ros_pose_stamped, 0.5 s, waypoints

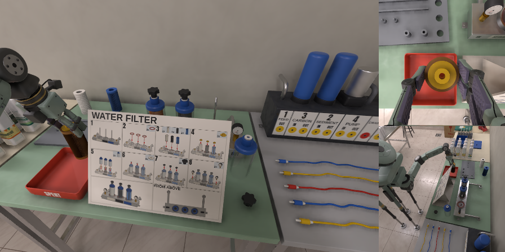R 698 378 191, 34 -5 -94, -14 -99 0, 55. Base. Camera 243 -1 545, 79 -1 -61, -1 -100 0
pose: {position: {x: 0.6980, y: 0.3782, z: 0.1906}, orientation: {x: 0.982, y: -0.070, z: 0.174, w: 0.012}}
gripper: {position: 0.0551}
base: {forward: 0.0000, left: 0.0000, turn_left: 0.000}

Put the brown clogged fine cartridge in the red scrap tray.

pose: {position: {x: 0.6972, y: 0.3774, z: 0.1704}, orientation: {x: 0.982, y: -0.070, z: 0.174, w: 0.012}}
gripper: {position: 0.0494}
